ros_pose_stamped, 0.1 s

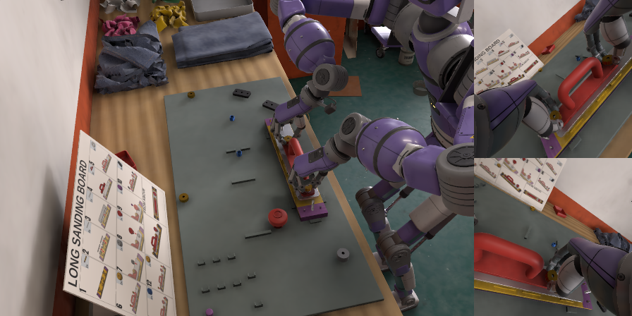R 428 -52 66, 0 0 -100, 96 -28 0, 15, tips 10 30 123, 25 59 124, 6 62 125, -10 42 56. L 428 132 66, 0 0 -100, -96 28 0, 16, tips 20 -32 124, 24 -63 125, 6 -61 125, -10 -42 56. Base. Camera 696 855 915, -9 -71 -70, -98 19 -7
right_pose: {position: {x: 0.4281, y: -0.0522, z: 0.0662}, orientation: {x: -0.799, y: -0.601, z: 0.000, w: 0.002}}
right_gripper: {position: 0.0155}
right_thumb: {thumb_x: 0.0095, thumb_y: 0.0299, thumb_z: 0.1235}
right_index: {index_x: 0.0247, index_y: 0.0590, index_z: 0.1243}
right_middle: {middle_x: 0.0058, middle_y: 0.0617, middle_z: 0.1254}
right_ring: {ring_x: -0.0100, ring_y: 0.0421, ring_z: 0.0565}
left_pose: {position: {x: 0.4283, y: 0.1324, z: 0.0664}, orientation: {x: -0.599, y: 0.801, z: 0.000, w: 0.001}}
left_gripper: {position: 0.0155}
left_thumb: {thumb_x: 0.0203, thumb_y: -0.0316, thumb_z: 0.1238}
left_index: {index_x: 0.0236, index_y: -0.0634, index_z: 0.1254}
left_middle: {middle_x: 0.0057, middle_y: -0.0608, middle_z: 0.1245}
left_ring: {ring_x: -0.0099, ring_y: -0.0420, ring_z: 0.0563}
base: {forward: 0.0000, left: 0.0000, turn_left: 0.000}

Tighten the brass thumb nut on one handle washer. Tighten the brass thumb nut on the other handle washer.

right_pose: {position: {x: 0.4282, y: -0.0530, z: 0.0661}, orientation: {x: -0.816, y: -0.579, z: 0.000, w: 0.001}}
right_gripper: {position: 0.0005}
right_thumb: {thumb_x: 0.0209, thumb_y: 0.0559, thumb_z: 0.1140}
right_index: {index_x: 0.0217, index_y: 0.0477, index_z: 0.1204}
right_middle: {middle_x: 0.0052, middle_y: 0.0465, middle_z: 0.1182}
right_ring: {ring_x: -0.0100, ring_y: 0.0426, ring_z: 0.0560}
left_pose: {position: {x: 0.4285, y: 0.1311, z: 0.0674}, orientation: {x: -0.577, y: 0.816, z: 0.000, w: 0.002}}
left_gripper: {position: 0.0006}
left_thumb: {thumb_x: 0.0137, thumb_y: -0.0575, thumb_z: 0.1138}
left_index: {index_x: 0.0215, index_y: -0.0488, index_z: 0.1204}
left_middle: {middle_x: 0.0052, middle_y: -0.0510, middle_z: 0.1203}
left_ring: {ring_x: -0.0099, ring_y: -0.0429, ring_z: 0.0555}
base: {forward: 0.0000, left: -0.0001, turn_left: 0.000}
